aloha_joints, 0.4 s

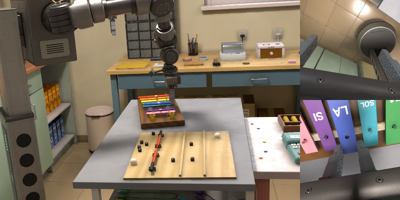R joints 100 17 -143 93 -40 7 -172, 539 -228 877, 1 0 -100, 39 92 0, 25. L joints 130 38 -124 109 -73 26 136, 498 308 1155, 0 0 -100, -34 -94 0, 110. Torso joints 810. Base. Camera -386 -1871 1413, 43 86 -27, 89 -46 -7
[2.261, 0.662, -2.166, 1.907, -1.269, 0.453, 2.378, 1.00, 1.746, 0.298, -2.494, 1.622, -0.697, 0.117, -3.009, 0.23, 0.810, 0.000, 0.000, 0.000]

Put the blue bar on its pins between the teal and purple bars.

[2.261, 0.661, -2.166, 1.906, -1.269, 0.453, 2.378, 1.00, 1.733, 0.296, -2.498, 1.621, -0.687, 0.092, -3.017, 0.18, 0.810, 0.000, 0.000, 0.000]
